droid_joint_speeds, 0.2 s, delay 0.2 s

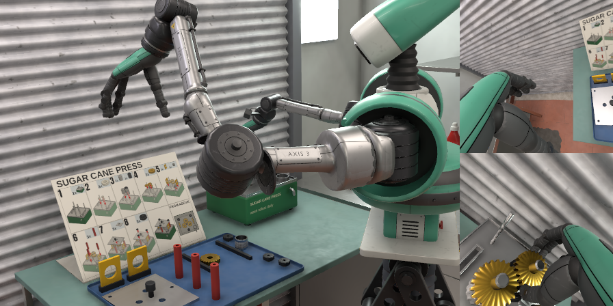R joints 44 59 -22 55 56 -59 5, 549 -620 205, 2 3 -100, 91 -40 1, 48, tips 15 13 124, 24 76 125, 6 76 126, -10 43 56, -22 42 51. L joints 89 41 -44 95 62 -109 38, 504 208 526, 0 0 -100, -100 0 0, 96, tips 15 12 123, 21 -106 124, 4 -106 125, -13 -107 122, -28 -104 102. Torso joints 447. Base. Camera -48 1209 739, 33 -91 -26, -94 -33 -4

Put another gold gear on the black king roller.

[0.00, 0.00, 0.00, 0.00, 0.00, 0.00, 0.00, 0.40, 0.000, -0.020, 0.000, 0.000, 0.022, 0.000, 0.000, 0.025, 0.000, 0.000, -0.006, 0.010, -0.001, -0.005, 0.008, 0.00, 0.00, 0.00, 0.00, 0.00, 0.00, 0.00, 0.00, 0.000, 0.000, 0.000, 0.000, 0.000, 0.000, 0.000, 0.000, 0.000, 0.000, 0.000, 0.000, 0.000, 0.000, 0.000, 0.000, 0.000, 0.000, 0.00]
